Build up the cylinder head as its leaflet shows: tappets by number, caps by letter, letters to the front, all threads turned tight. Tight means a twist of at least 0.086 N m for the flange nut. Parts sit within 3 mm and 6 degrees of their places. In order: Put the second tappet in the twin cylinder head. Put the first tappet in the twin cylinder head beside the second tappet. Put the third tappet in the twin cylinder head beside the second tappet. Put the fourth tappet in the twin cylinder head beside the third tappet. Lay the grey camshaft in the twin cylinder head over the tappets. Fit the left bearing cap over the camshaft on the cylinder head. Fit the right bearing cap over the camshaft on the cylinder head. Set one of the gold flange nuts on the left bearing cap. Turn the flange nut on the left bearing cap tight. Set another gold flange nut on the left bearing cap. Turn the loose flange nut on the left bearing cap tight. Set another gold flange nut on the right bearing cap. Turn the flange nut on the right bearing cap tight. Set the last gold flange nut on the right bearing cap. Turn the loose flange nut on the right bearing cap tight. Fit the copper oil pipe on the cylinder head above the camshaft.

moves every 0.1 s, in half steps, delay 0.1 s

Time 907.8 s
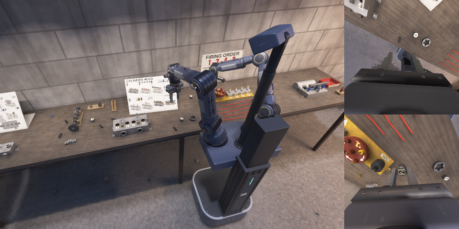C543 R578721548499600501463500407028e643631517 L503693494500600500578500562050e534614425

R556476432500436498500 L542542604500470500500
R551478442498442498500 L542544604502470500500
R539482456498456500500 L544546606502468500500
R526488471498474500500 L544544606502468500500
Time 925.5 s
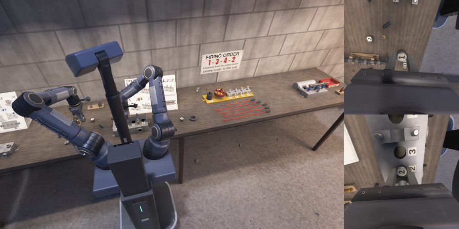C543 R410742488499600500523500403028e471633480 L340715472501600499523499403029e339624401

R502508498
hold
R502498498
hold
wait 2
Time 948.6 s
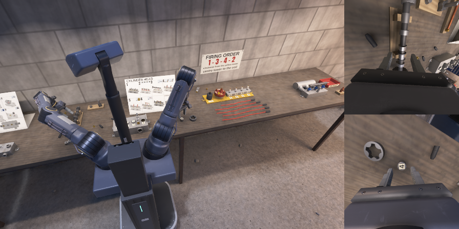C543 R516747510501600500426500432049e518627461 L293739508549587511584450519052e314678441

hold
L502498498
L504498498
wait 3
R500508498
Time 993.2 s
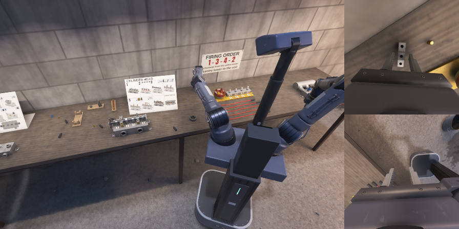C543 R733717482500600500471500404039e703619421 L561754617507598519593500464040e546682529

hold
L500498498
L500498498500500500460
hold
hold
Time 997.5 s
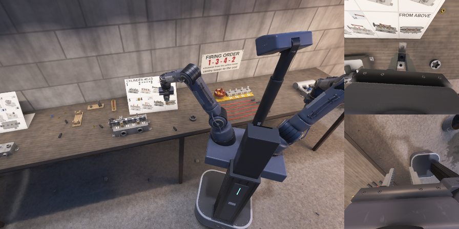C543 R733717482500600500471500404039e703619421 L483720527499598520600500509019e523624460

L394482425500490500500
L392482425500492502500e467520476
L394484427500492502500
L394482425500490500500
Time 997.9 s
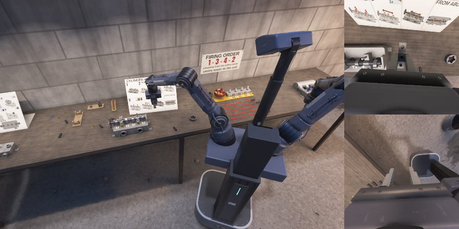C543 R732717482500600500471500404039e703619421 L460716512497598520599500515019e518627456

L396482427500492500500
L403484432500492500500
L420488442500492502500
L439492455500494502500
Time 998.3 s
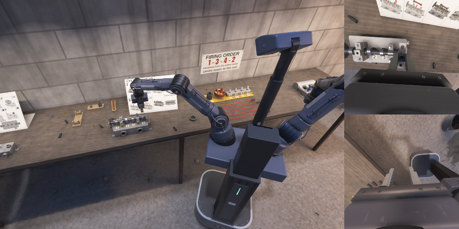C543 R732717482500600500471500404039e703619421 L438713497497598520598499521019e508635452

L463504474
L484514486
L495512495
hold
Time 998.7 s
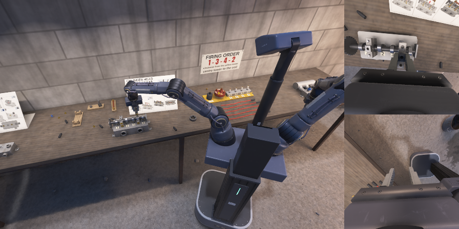C543 R732717482500600500471500404039e703619421 L431715493496598520597499523019e503640451

hold
hold
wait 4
L502512500
L502526502
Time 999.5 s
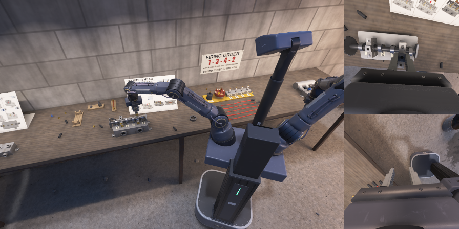C543 R732717482500600500471500404039e703619421 L430715493496598520597500523019e503640451

L502534502
L500530500
L502516498
L502504498
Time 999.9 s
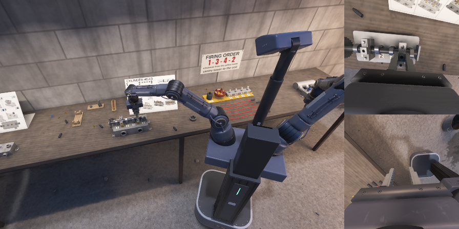C543 R732717482500600500471500404039e703619421 L430722493496598520597500523019e502642451

hold
hold
L500500498502498500500
L500502498
L500506498
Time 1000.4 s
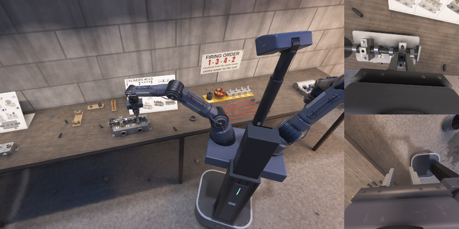C543 R732717482500600500471500404039e703619421 L430722493495598520597500524019e501642451

L502508498
L502510498
L500508498500500502500
L500508498
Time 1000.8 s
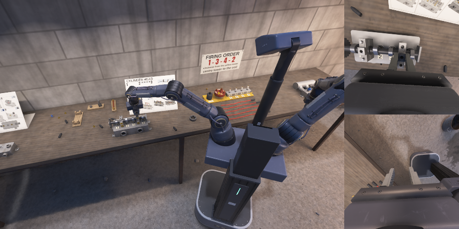C543 R732717482500600500471500404039e703619421 L430724493495598521597500524019e501643450

L502508498
L502510498
L500510498
L500508498
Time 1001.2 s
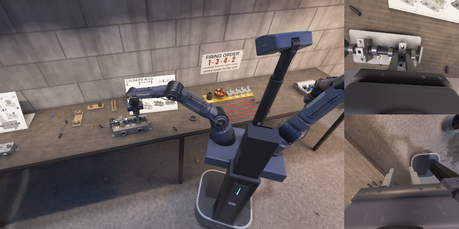C543 R732717482500600500471500404039e703619421 L430727493495598520597500524019e501643450

L502508498
L502510498
L502510498
L500508498
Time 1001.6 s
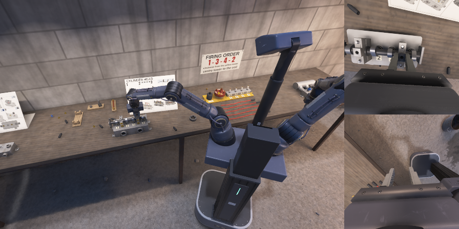C543 R732717482500600500471500404039e703619421 L430729493495598520597500524019e500644450

L502508498
hold
L502502498
hold
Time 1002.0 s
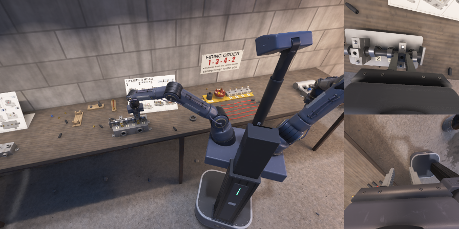C543 R732717482500600500471500404039e703618421 L430731493494598520597500524019e500645450

hold
L498500498
L496500498500500500510
L496498498500500500509
L496498498
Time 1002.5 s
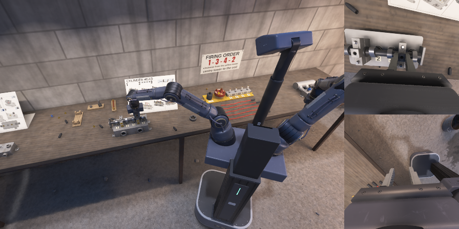C543 R732717482500600500471500404039e703619421 L430731493495598521597500524019e499645450

Le497504492
L500496498
L500484498
L502468498
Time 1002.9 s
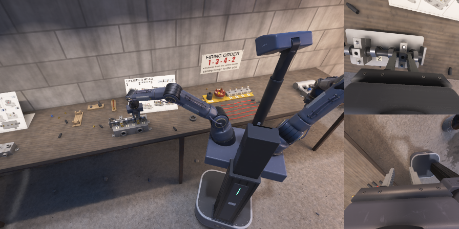C543 R732717482500600500471500404039e703618421 L429731493495598521597500524028e499646449

L502446500
L506434501
L521448510500498500503
L538470523498494500500
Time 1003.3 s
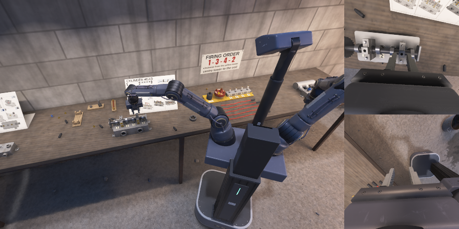C543 R732717482500600500471500404039e703618421 L430720493494598521597500524028e501642450

L558490541496490498500
L576504553496488498500
L589512563494486497500
L599514568494484497500
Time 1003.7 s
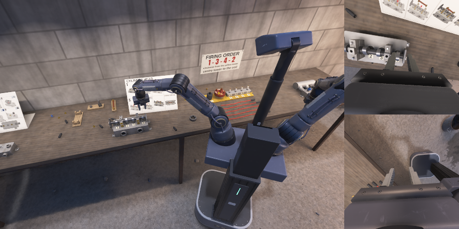C543 R732717482500600500471500404039e703618421 L443719503494598518595500531031e508635453

L601516570494484497500
L601516568494484497500
L605516571494484497500
L601516568494484497500e515496526
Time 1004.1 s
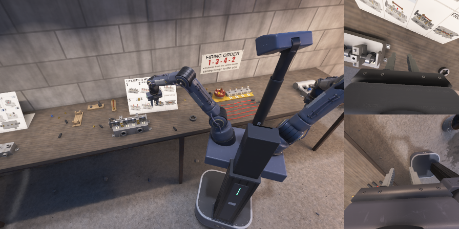C543 R732717482500600500471500404039e703618421 L465722518494599512590500543031e517628460

L601516570495484495500e507502527
L601516570495484495500e502506532
L601516570495484495500
L601516570496484496500
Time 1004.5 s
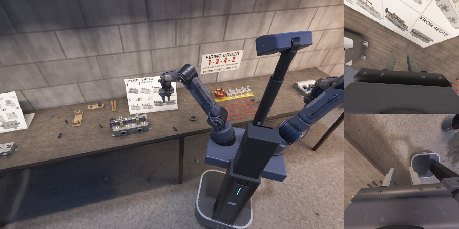C543 R732717482500600500471500404039e703619421 L487726533495600507585500553031e519628467

L603516570496482496500
L605516571495482495500
L599516568495484495500
L597516570496484496500
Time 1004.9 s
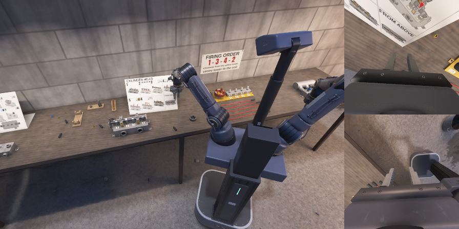C543 R733717482500600500471500404039e703619421 L512730550498600502577500564031e520633481

L580512572498486496500e503538565
L563508578498490496500
L538508585498494498500
L518510587
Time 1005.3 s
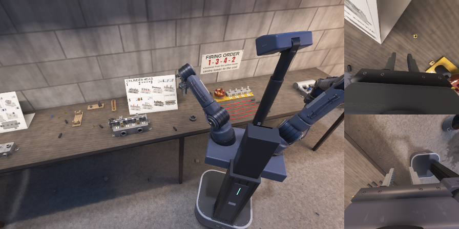C543 R733717482500600500471500404039e703619421 L525733565500600500572500570031e521639491

L504528571
L500548552502500500500
L499560528
L499560510
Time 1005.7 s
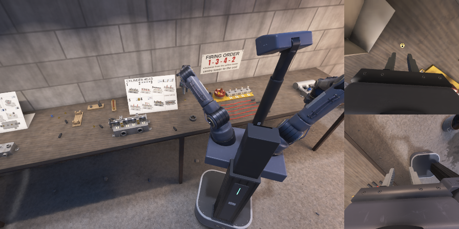C543 R732717482500600500471500404039e703619421 L527740579500600500571500570031e523651505

L498550500
L498536498e491522507
L500520498
hold
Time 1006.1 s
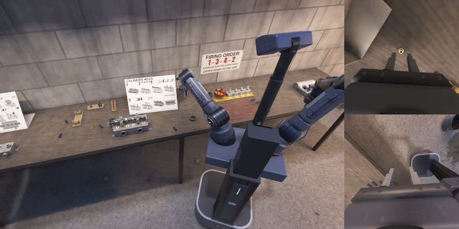C543 R732717482500600500471500404039e703618421 L526750579500600500571500570031e522657509

hold
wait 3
L498498496
hold
hold
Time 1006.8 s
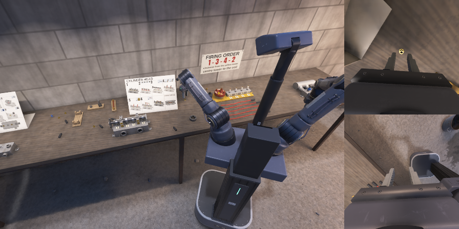C543 R732717482500600500471500404039e703618421 L526751579500600500571500570031e522657509

hold
L500514498
L502530498
L500536498
L500532498
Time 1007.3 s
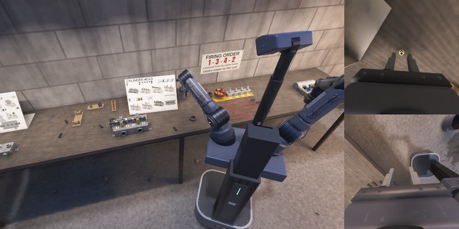C543 R733717482500600500471500404039e703618421 L526754579500600500571500570031e522659509

L500518498
hold
hold
L500498498500500500469
hold
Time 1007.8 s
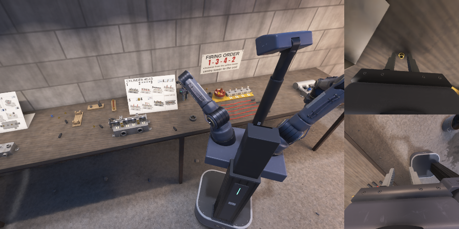C543 R732717482500600500471500404039e703618421 L526759579500600500571500570031e522661511

hold
hold
hold
hold
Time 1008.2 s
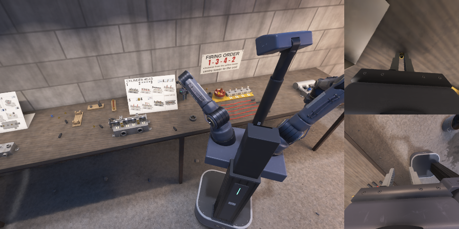C543 R732717482500600500471500404039e703618421 L526759579500600500571500570012e522661511

L500496498
L500484498
L500470498
L500462498
L500464498
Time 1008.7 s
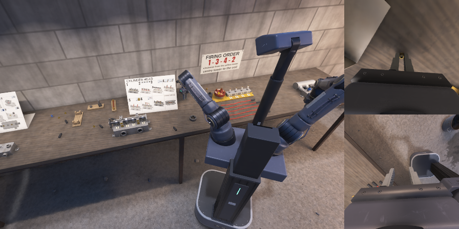C543 R732717482500600500471500404039e703618421 L526756579500600500571500570012e522660510

L502478498
L500492498
L500498498
hold
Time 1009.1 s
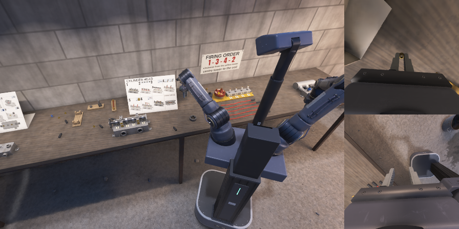C543 R733717482500600500471500404039e703618421 L526751579500600500571500570012e522657509

L500496498
L500484498
L500466498
L507436495500498500500
L519416490500494500500e509460479
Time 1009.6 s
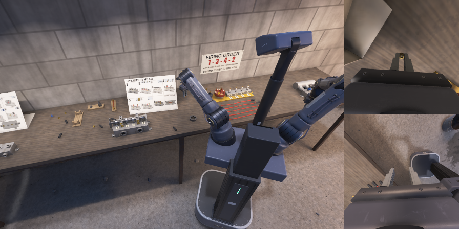C543 R732717482500600500471500404039e703618421 L526748579500600500571500570012e523656508

L542414483500488500500
L564428473500482500500
L585452464500478500500
L599470459500474500500
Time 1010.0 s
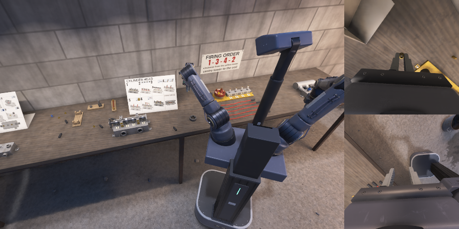C543 R732717482500600500471500404039e703618421 L535731576500600501565500576012e526645503

L606478456498472500500
L612478455498470498500e534468488
L612480455500468498500e531472490
L612480453500468500500e535474492
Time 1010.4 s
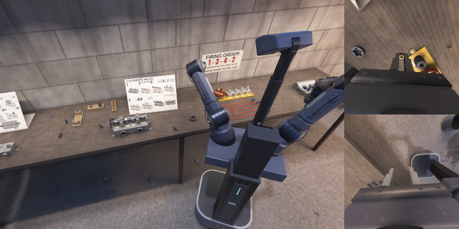C543 R733717482500600500471500404039e703619421 L557726567500600500548500587012e533636499

L610480454500470500500e539478496
L610480456500470500500e540482501
L614478455500468498500e542484503
L610478454500468498500
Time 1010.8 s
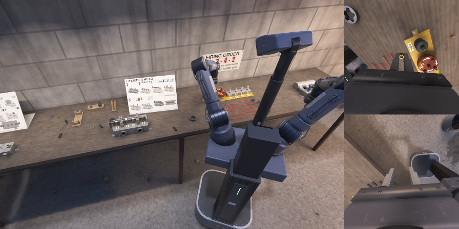C543 R733717482500600500471500404039e703619421 L581722557500600500527500596012e542631497

L612480453498468498500
L612480453498470500500
L602482457500472500500
L591482462500474498500e543498511
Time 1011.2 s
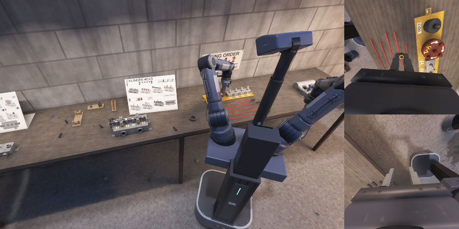C543 R733717482500600500471500404039e703619421 L605718547500600500505500600012e552628498

L564488473500480498500e531502510
L538492484500488500500e521502507
L517496492
hold
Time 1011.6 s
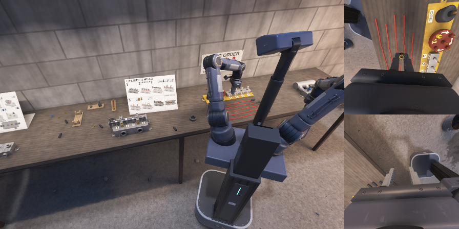C543 R733717482500600500471500404039e703619421 L620715541500600500490500599012e559628500

hold
hold
L498498498
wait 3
B499502500
